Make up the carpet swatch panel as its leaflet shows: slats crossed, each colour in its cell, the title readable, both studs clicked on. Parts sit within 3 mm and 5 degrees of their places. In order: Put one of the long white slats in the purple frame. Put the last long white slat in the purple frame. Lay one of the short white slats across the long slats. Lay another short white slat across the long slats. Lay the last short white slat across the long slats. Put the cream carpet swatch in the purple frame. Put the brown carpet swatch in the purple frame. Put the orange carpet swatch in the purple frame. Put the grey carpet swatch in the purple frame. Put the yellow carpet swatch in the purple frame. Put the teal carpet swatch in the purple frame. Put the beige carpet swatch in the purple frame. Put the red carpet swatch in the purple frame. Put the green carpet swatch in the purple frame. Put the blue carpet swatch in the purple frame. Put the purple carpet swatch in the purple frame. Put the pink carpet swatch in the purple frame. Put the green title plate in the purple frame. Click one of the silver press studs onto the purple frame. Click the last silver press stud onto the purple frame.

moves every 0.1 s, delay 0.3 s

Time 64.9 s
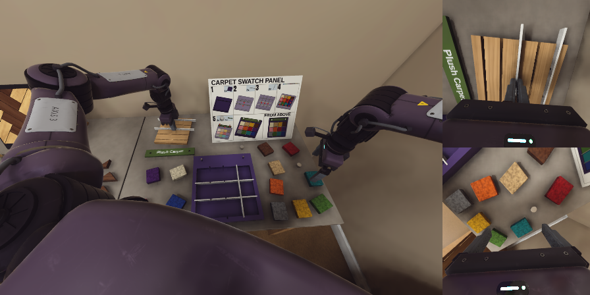C555 R586628316500600500541500591110e612528252 L434651385500600500504500600003e411550321 E522555

L521479472500514501500
L527483466500517501500
L529488464500518501500
L530491463500518501500
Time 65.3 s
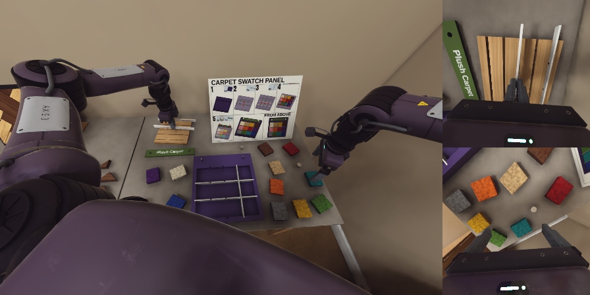C555 R586628315500600500541500591110e612528251 L437645382500600500511500599003e408548319 E522555

L530493462500517501500e500493499
L531495462500518500500
L531495462500518500500
L530496462499518501500
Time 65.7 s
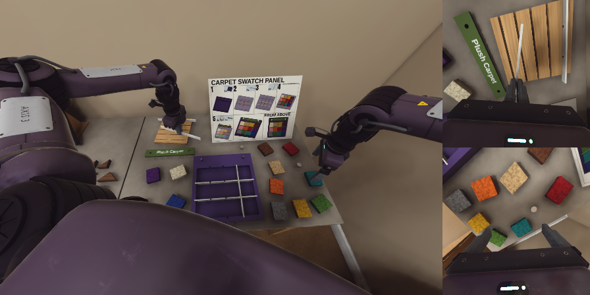C555 R586628316500600500541500591110e612528252 L449639367498600501537500593003e403545316 E522555

L530497462500518501500
L530498462500517500500
L530498462500517500500
L530498462500518500500e521494512
